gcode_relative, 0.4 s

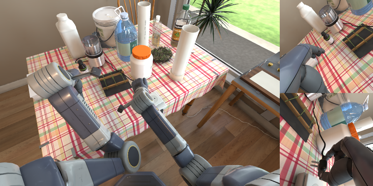R 556 -9 90, 40 -29 -87, 88 40 26, 13, tips 15 27 124, 16 65 125, 6 45 63, -10 43 56, -22 41 51. L 451 240 233, 9 3 -100, -93 -34 -9, 96, tips 15 19 119, 21 -113 121, 4 -113 122, -12 -114 117, -28 -111 97. Base. Head 0 53. Camera 108 0 663, 60 0 -80, 0 -100 0

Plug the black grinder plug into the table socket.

T1 G91 G1 X-8.7 Y-23.7 Z3.6 A-15.3 B-6.8 C2.5 S0.0
